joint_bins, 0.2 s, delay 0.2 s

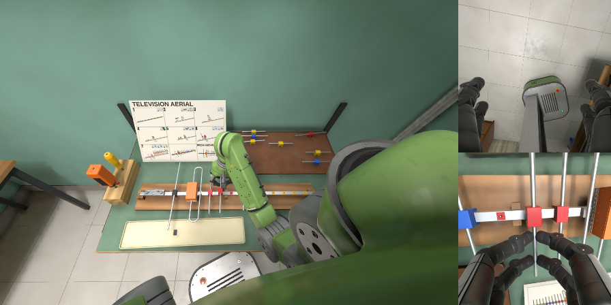R joints -5 -13 27 107 117 160 53, 415 -140 82, 6 12 -99, 41 90 14, 1, tips 19 -8 146, 18 9 146, -18 9 146, -18 -8 146. L joints 100 -28 71 75 74 -163 137, 19 541 134, 0 0 -100, 96 -28 0, 126, tips 18 74 147, 18 -74 147, -18 -74 147, -18 74 147. Torso joints 794. Base. Head -25 55. Camera 96 -29 770, 52 -24 -82, -42 -91 0

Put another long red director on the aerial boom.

128 129 126 128 129 126 129 0 128 128 128 128 128 128 128 128 128 128 128 128 128 128 128 128 128 128 128 255 128 128 128 128 128 128 128 128 128 128 128 128 128 128 128 128 128 128
